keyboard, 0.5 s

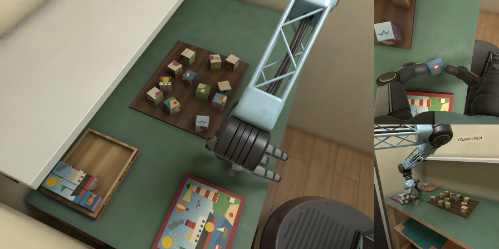R 149 678 335, 16 91 37, 94 -2 -35, 38, tips 0 -32 158, 30 124 157, 0 29 160, -30 123 159. Camera 738, 1 84 54, 100 -1 0

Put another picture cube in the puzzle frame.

> s1 i13 q22 l1
